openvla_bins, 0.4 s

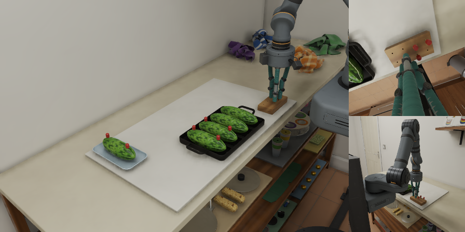R 393 -77 1273, 6 86 51, 36 -50 79, 21. Base. Camera 671, -6 -86 -51

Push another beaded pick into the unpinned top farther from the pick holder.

128 129 128 128 128 128 16 128 128 128
